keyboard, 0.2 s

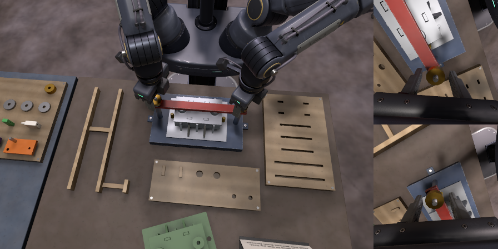R -103 669 381, 0 100 0, 44 0 90, 52. L 155 671 356, -1 100 0, 61 0 79, 52. Base. Camera 801, -1 91 40, 100 2 0

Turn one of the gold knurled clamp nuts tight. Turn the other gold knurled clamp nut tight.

R> r11 L> r12
